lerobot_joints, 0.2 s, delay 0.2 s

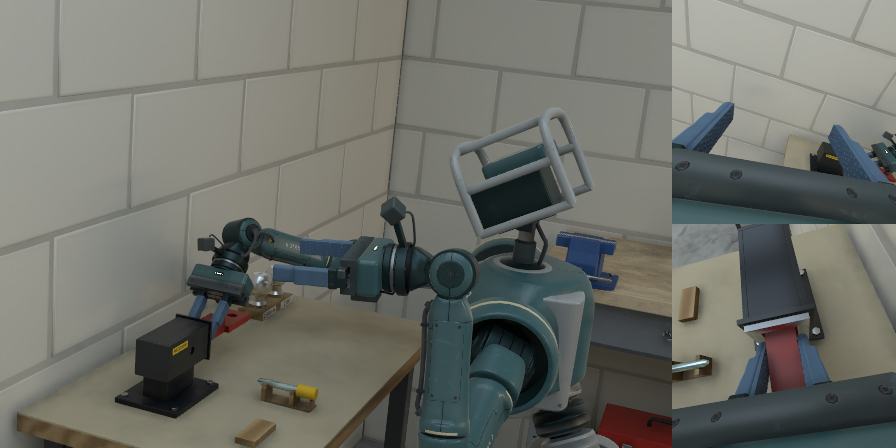R joints 82 15 -64 68 -84 70 -32, 586 53 90, 13 69 -71, 98 -18 0, 31. L joints 22 66 59 123 -99 89 14, 333 464 368, 100 -6 -7, -6 -100 5, 110. Torso joints 258. Base. Camera 73 1705 733, 16 -96 -24, -98 -19 9
{"right_j1.pos": 81.7, "right_j2.pos": 15.0, "right_j3.pos": -63.9, "right_j4.pos": 67.7, "right_j5.pos": -84.2, "right_j6.pos": 69.8, "right_j7.pos": -32.0, "right_grip.pos": 29, "left_j1.pos": 22.1, "left_j2.pos": 66.5, "left_j3.pos": 59.3, "left_j4.pos": 122.9, "left_j5.pos": -98.6, "left_j6.pos": 89.4, "left_j7.pos": 14.4, "left_grip.pos": 100, "t1.pos": 258.2, "forward.pos": 0.0, "left.pos": 0.0, "turn_left.pos": 0.0}

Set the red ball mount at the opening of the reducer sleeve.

{"right_j1.pos": 81.9, "right_j2.pos": 14.8, "right_j3.pos": -64.0, "right_j4.pos": 67.4, "right_j5.pos": -84.1, "right_j6.pos": 69.8, "right_j7.pos": -32.0, "right_grip.pos": 40, "left_j1.pos": 22.0, "left_j2.pos": 66.3, "left_j3.pos": 59.4, "left_j4.pos": 122.9, "left_j5.pos": -98.6, "left_j6.pos": 89.4, "left_j7.pos": 14.3, "left_grip.pos": 100, "t1.pos": 258.8, "forward.pos": -0.1, "left.pos": 0.0, "turn_left.pos": 0.0}
